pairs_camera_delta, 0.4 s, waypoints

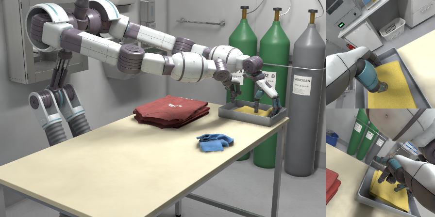R 365 -42 2450, 14 89 43, 64 -41 65, 0, tips 81 108 104, 24 67 156, 8 54 93. L 524 18 2406, -12 93 36, -86 -28 43, 62, tips 22 -17 154, 30 -99 155, 6 -100 155. Base. Camera 764, 0 -96 -29

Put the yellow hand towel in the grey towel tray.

R: position x=-5 y=-1 z=-5 thumb thumb_x=-42 thumb_y=-52 thumb_z=-5 index index_x=-6 index_y=-2 index_z=-2 middle middle_x=+0 middle_y=+0 middle_z=+0 | L: position x=+2 y=-2 z=-3 rotation rx=+0.0 ry=+0.7 rz=-0.6 grip=+1 thumb thumb_x=+0 thumb_y=+0 thumb_z=+0 index index_x=+0 index_y=+0 index_z=+0 middle middle_x=+0 middle_y=+0 middle_z=+0
